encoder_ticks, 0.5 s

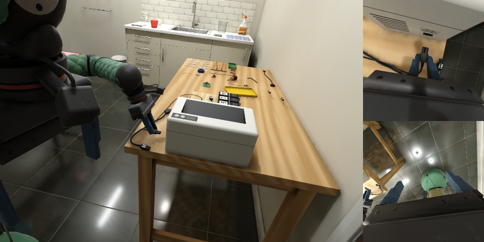R joints 110 22 -85 105 -69 97 -95, 636 82 282, 0 0 -100, 0 -100 0, 110. L joints -46 74 53 138 68 -85 45, 510 543 52, 41 9 -91, 20 -98 -1, 19. Torso joints 496. Base. Camera 841 -38 493, -30 81 -51, 91 40 9
3295,2299,1082,3248,1260,3148,972,110,1522,2886,2650,3617,2820,1086,2561,19,496,0,0,2048

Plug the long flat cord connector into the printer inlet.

3295,2299,1082,3248,1260,3148,972,110,1524,2895,2645,3611,2818,1087,2579,0,496,0,0,2048
